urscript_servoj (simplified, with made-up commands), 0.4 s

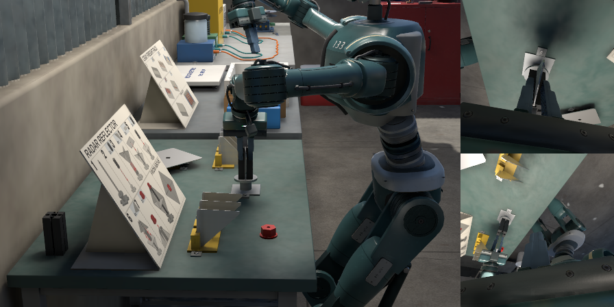R joints 116 62 -87 106 -49 109 101, 344 -248 354, -24 25 -94, -71 -70 0, 0. L joints 95 40 -104 123 89 -60 -8, 359 58 121, 1 -32 -95, 100 1 1, 13. Torso joints 386. Base. Camera 261 1831 664, 7 -95 -29, -100 -7 -2
right: servoj([2.0283, 1.0834, -1.5166, 1.8531, -0.8479, 1.8963, 1.7609])
right: rq_move(255)
left: servoj([1.6586, 0.7006, -1.8215, 2.1465, 1.5559, -1.0442, -0.1340])
left: rq_move(224)
set_torso([0.386])
set_base([0.000, 0.000, 0.0000])

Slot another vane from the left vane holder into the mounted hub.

left: servoj([1.7098, 0.7197, -1.7719, 2.1508, 1.6429, -1.1007, -0.1503])
left: rq_move(204)
set_base([0.000, 0.000, -0.0003])
